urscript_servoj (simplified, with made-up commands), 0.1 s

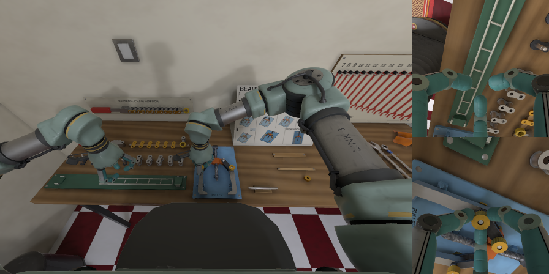R joints 100 7 -115 104 -108 77 -101, 432 22 50, 0 0 -100, 99 -12 0, 20, tips 0 -18 146, 16 8 146, -15 9 146. L joints 66 67 -63 129 -138 123 66, 382 323 100, 0 0 -100, 66 75 0, 24, tips 0 20 133, 17 -10 133, -17 -10 133. Torso joints 331. Base. Head 0 46. Camera 121 3 567, 69 0 -73, 0 -100 0
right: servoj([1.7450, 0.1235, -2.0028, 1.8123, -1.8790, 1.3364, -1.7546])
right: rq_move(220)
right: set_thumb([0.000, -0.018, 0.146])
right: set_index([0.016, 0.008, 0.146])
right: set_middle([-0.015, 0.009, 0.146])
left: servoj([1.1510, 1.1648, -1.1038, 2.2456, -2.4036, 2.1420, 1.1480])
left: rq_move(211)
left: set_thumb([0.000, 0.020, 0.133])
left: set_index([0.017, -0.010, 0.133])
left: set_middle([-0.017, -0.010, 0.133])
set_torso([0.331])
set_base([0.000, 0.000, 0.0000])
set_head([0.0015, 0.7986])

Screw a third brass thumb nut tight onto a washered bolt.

right: servoj([1.7056, 0.1408, -1.9509, 1.8163, -1.9416, 1.4059, -1.1075])
right: rq_move(246)
right: set_thumb([0.000, -0.011, 0.144])
right: set_index([0.007, 0.005, 0.141])
right: set_middle([-0.007, 0.003, 0.141])
left: rq_move(212)
left: set_index([0.018, -0.010, 0.133])
set_base([0.000, 0.000, 0.0002])
